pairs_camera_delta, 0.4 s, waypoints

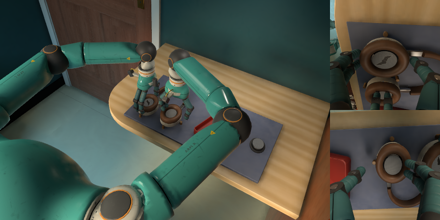R 39 3 1026, -3 68 73, -85 -40 34, 77, tips 0 -48 146, 12 46 146, -12 46 146. L -68 -34 1088, -1 69 72, 54 -60 59, 96, tips 0 59 146, 12 -54 147, -12 -54 147. Base. Camera 816, 2 -69 -72

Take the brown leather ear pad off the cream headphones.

R: position x=+1 y=+11 z=+9 rotation rx=-0.8 ry=+0.5 rz=-0.4 grip=+2 thumb thumb_x=+0 thumb_y=+0 thumb_z=+0 index index_x=+0 index_y=+1 index_z=+1 middle middle_x=+0 middle_y=+2 middle_z=+0 | L: position x=+1 y=+0 z=+1 grip=-6 thumb thumb_x=+0 thumb_y=-3 thumb_z=+0 index index_x=+0 index_y=+2 index_z=+0 middle middle_x=+0 middle_y=+1 middle_z=+0 | base forward=+0 left=+0 turn_left=+0.0
